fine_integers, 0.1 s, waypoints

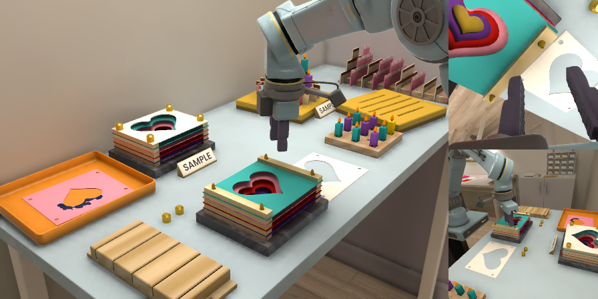R 606 -192 909, 0 0 -100, 77 -64 0, 39. Base. Camera 172 467 1264, 59 -69 -42, -76 -65 -2
60617,-19169,90869,-28445,-13321,-39,3907,0,0,0

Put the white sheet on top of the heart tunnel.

61417,-24437,90644,-26027,-17570,-16,3907,-59,-4,0
